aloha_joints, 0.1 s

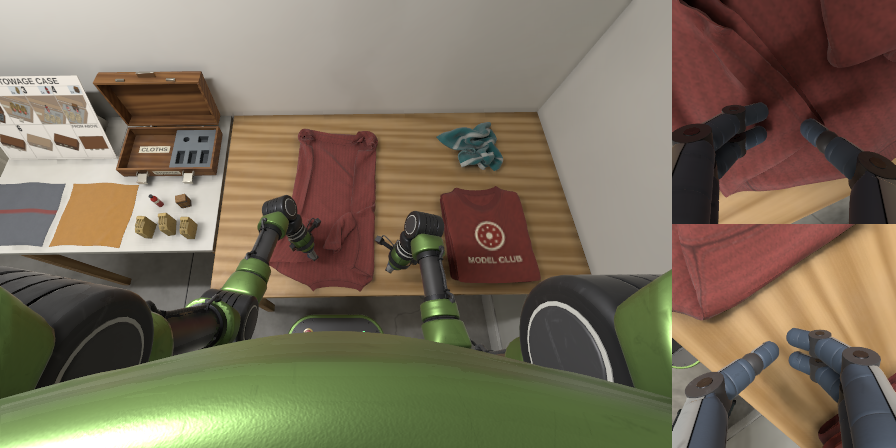R joints 0 -13 93 19 -103 29, 354 -184 83, 21 0 -98, 85 -50 18, 7, tips 0 -13 146, 12 11 146, -12 11 146. L joints -10 3 66 32 -93 50, 394 105 29, 1 0 -100, -70 -71 -1, 28, tips 0 23 145, 12 -22 147, -12 -22 147. Torso joints 841. Base. Head 0 68. Camera 90 0 1021, 37 0 -93, 0 -100 0
[-0.182, 0.059, 1.146, 0.557, -1.623, 0.879, 0.22, 0.000, 0.023, 0.145, 0.012, -0.022, 0.147, -0.012, -0.022, 0.147, -0.006, -0.223, 1.628, 0.336, -1.805, 0.499, 0.05, 0.000, -0.013, 0.146, 0.012, 0.011, 0.146, -0.012, 0.011, 0.146, 0.841, 0.000, 0.000, 0.000, -0.002, 1.185]

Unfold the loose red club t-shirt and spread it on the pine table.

[-0.198, 0.056, 1.134, 0.543, -1.587, 0.883, 0.22, 0.000, 0.023, 0.145, 0.012, -0.022, 0.147, -0.012, -0.022, 0.147, -0.006, -0.223, 1.628, 0.336, -1.805, 0.499, 0.06, 0.000, -0.014, 0.146, 0.012, 0.012, 0.146, -0.012, 0.011, 0.146, 0.841, 0.000, 0.000, 0.000, -0.002, 1.184]
